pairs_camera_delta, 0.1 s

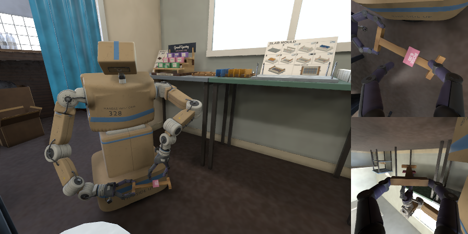R -238 397 875, 97 2 22, -20 -31 93, 73, tips 0 -46 146, 0 44 146. L -103 333 882, -27 93 25, 77 5 64, 76, tips 0 50 146, 0 -43 147. Base. Camera 897, -1 -95 -32

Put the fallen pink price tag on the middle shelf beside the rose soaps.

R: position x=+0 y=+0 z=+0 grip=-15 thumb thumb_x=+0 thumb_y=+25 thumb_z=-4 index index_x=+0 index_y=-36 index_z=-8 | L: position x=+4 y=+1 z=+1 rotation rx=+1.3 ry=-8.4 rz=+2.9 grip=-9 thumb thumb_x=+0 thumb_y=-8 thumb_z=+0 index index_x=+0 index_y=+2 index_z=+0 | base forward=+0 left=+0 turn_left=+0.0
